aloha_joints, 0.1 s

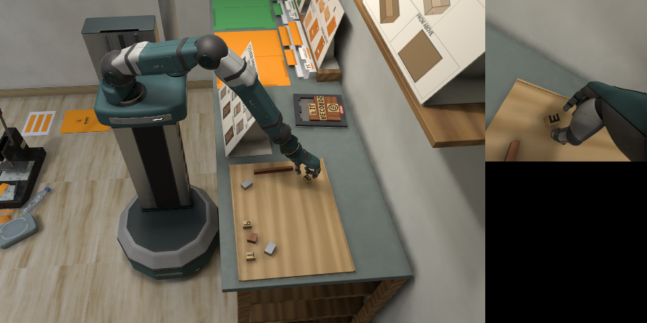R joints -70 64 83 -4 6, 268 628 63, -6 3 -100, 42 91 0, 26, tips 15 18 124, 15 75 126, 6 44 74. Torso joints 786. Base. Camera 1094 305 1172, -63 6 -77, 9 100 0
[-1.223, 1.110, 1.455, -0.075, 0.103, 0.27, 0.015, 0.018, 0.124, 0.015, 0.075, 0.126, 0.006, 0.044, 0.074, 0.786, 0.000, 0.000, 0.000]

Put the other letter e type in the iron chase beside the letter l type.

[-1.205, 1.102, 1.520, -0.175, 0.415, 0.27, 0.015, 0.018, 0.124, 0.015, 0.075, 0.126, 0.006, 0.044, 0.074, 0.786, 0.000, 0.000, 0.000]
